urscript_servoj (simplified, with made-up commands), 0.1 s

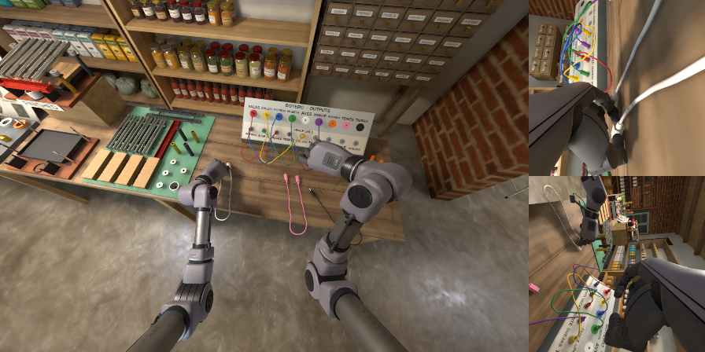R joints 21 -9 134 26 -99 -75, 532 -158 1077, 74 -5 -67, 19 97 14, 12, tips 15 28 108, 23 66 109, 5 44 74, -11 40 66, -27 37 60. L joints 11 -4 92 21 -44 -82, 627 215 825, 69 29 -66, -49 86 -14, 4, tips 15 -32 108, 22 -59 109, 5 -44 74, -11 -40 66, -27 -37 59. Torso joints 444. Base. Head 0 63. Camera 223 0 1538, 46 0 -89, 0 -100 0
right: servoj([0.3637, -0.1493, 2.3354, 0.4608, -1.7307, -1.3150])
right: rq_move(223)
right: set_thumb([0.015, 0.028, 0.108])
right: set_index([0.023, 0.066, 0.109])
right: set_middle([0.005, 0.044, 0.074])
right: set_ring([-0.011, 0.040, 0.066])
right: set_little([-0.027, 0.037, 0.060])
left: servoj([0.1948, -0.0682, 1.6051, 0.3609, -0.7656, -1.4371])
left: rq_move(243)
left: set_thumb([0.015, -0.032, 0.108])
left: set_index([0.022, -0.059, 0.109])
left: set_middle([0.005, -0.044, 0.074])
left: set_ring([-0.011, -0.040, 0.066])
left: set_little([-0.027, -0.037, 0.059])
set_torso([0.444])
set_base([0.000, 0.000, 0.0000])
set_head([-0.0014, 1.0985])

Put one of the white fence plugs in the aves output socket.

right: rq_move(221)
right: set_index([0.022, 0.065, 0.110])
right: set_ring([-0.012, 0.040, 0.066])
left: servoj([0.1865, -0.0715, 1.6377, 0.3491, -0.7895, -1.4272])
left: rq_move(255)
left: set_thumb([0.018, -0.051, 0.098])
left: set_index([0.021, -0.043, 0.098])
left: set_middle([0.005, -0.044, 0.072])
left: set_ring([-0.011, -0.040, 0.063])
left: set_little([-0.027, -0.037, 0.057])
